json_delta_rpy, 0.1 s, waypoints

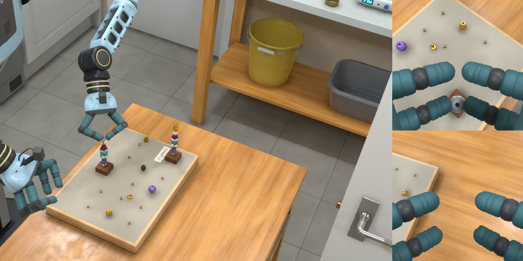R 521 -303 1121, 66 24 -71, 34 -94 0, 27, tips 19 -22 109, 19 22 109, -19 22 109, -19 -22 109. L 469 -26 1034, 46 -54 -71, -77 -64 0, 5, tips 19 11 108, 19 -10 107, -19 -13 108, -19 13 108. Base. Camera 1072 -954 2086, -27 70 -67, 90 42 8

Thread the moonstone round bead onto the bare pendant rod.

{"right": {"position": {"x": -0.2, "y": -0.3, "z": 0.3}, "rotation": {"roll": -0.2, "pitch": 0.0, "yaw": 0.3}, "thumb": {"thumb_x": 0.0, "thumb_y": 0.2, "thumb_z": -0.3}, "index": {"index_x": 0.0, "index_y": 0.2, "index_z": 0.0}, "middle": {"middle_x": 0.0, "middle_y": -0.3, "middle_z": -0.1}, "ring": {"ring_x": 0.0, "ring_y": -0.1, "ring_z": -0.1}}, "left": {"position": {"x": 0.1, "y": -1.1, "z": -13.5}, "rotation": {"roll": -0.2, "pitch": 0.0, "yaw": -0.1}, "grip": 0.03, "thumb": {"thumb_x": 0.0, "thumb_y": -0.4, "thumb_z": 0.7}, "index": {"index_x": 0.0, "index_y": -0.1, "index_z": -0.1}, "middle": {"middle_x": 0.0, "middle_y": 1.9, "middle_z": -0.6}, "ring": {"ring_x": 0.0, "ring_y": -1.9, "ring_z": -0.5}}, "base": {"forward": 0.0, "left": 0.1, "turn_left": 0.0}}
